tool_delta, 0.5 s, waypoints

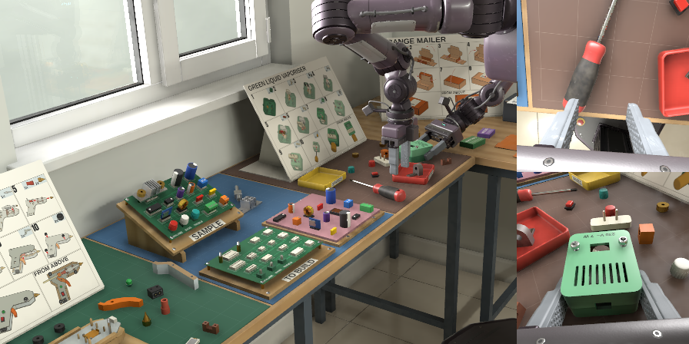R 440 720 1982, -81 45 -38, -42 1 91, 66. L 325 655 1705, 0 100 0, 61 0 79, 50. Base. Camera 1478, -2 36 93, 100 6 0

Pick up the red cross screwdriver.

R500500500500500500490 L488466526500500522500 B500500500
